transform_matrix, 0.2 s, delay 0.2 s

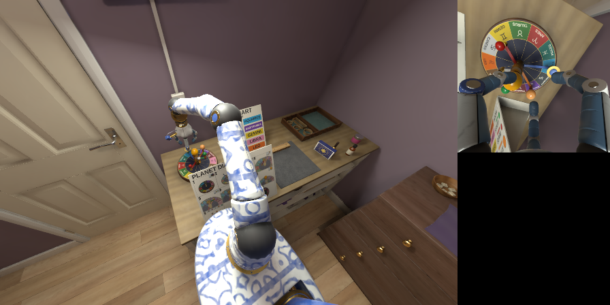R 650 14 176, 2 1 -100, 97 -23 2, 64, tips 0 -40 142, 35 20 141, -34 20 142. Base. Camera 8 112 809, 56 -33 -76, -50 -87 0
matrix: 0.229 0.973 0.025 0.650 0.973 -0.230 0.008 0.014 0.013 0.022 -1.000 0.176; gripper: 0.064; thumb: 0.000 -0.040 0.142; index: 0.035 0.020 0.141; middle: -0.034 0.020 0.142
base: 0.000 0.000 0.000

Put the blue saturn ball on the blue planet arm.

matrix: 0.229 0.973 0.001 0.596 0.973 -0.229 0.006 0.013 0.006 -0.001 -1.000 0.220; gripper: 0.075; thumb: 0.000 -0.046 0.147; index: 0.040 0.023 0.146; middle: -0.039 0.023 0.147
